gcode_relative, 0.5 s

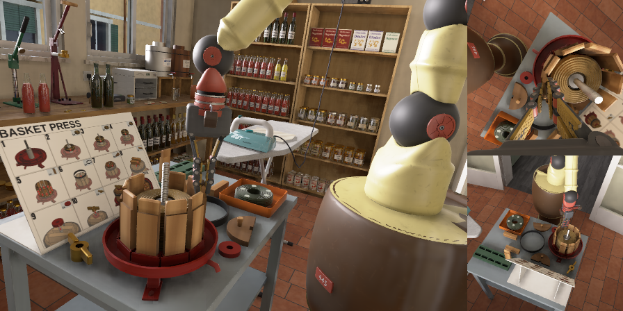R 463 -151 191, 0 0 -100, 98 -18 0, 8. Base. Camera 644 466 460, -36 -89 -29, -93 34 11

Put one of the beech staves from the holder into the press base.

G91 G1 X-0.2 Y0.2 Z-7.6 A0.0 B0.0 C0.0 S0.2
